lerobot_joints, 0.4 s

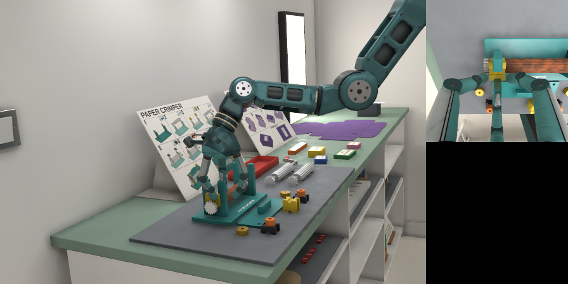R joints 0 29 71 22 -67 144, 601 40 947, 0 0 -100, -84 -55 0, 40, tips 0 -28 152, 25 14 152, -24 14 152. Torso joints 812. Base. Camera 560 1089 1277, 6 -98 -19, -100 -4 -7
{"j1.pos": -0.2, "j2.pos": 29.5, "j3.pos": 70.5, "j4.pos": 22.4, "j5.pos": -66.6, "j6.pos": 144.2, "grip.pos": 27, "thumb_x.pos": 0.0, "thumb_y.pos": -28.4, "thumb_z.pos": 152.5, "index_x.pos": 25.0, "index_y.pos": 14.4, "index_z.pos": 152.1, "middle_x.pos": -24.4, "middle_y.pos": 14.1, "middle_z.pos": 152.0, "t1.pos": 812.1, "forward.pos": 0.0, "left.pos": 0.0, "turn_left.pos": 0.0}

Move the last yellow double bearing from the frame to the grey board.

{"j1.pos": -0.2, "j2.pos": 29.4, "j3.pos": 70.0, "j4.pos": 22.6, "j5.pos": -65.9, "j6.pos": 143.8, "grip.pos": 24, "thumb_x.pos": 0.0, "thumb_y.pos": -23.4, "thumb_z.pos": 152.4, "index_x.pos": 21.0, "index_y.pos": 12.4, "index_z.pos": 152.1, "middle_x.pos": -21.4, "middle_y.pos": 12.1, "middle_z.pos": 152.0, "t1.pos": 812.1, "forward.pos": 0.0, "left.pos": 0.0, "turn_left.pos": 0.0}
